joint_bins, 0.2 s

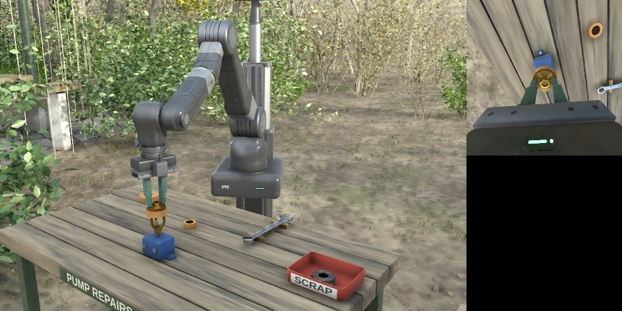R joints 10 51 63 0 66 -57, 653 -168 156, 0 -1 -100, -74 67 0, 29. Torso joints 481. Base. Camera 1723 226 570, -95 -16 -25, -17 99 -1

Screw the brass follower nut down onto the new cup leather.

128 128 128 129 128 40 68 128 128 128 128
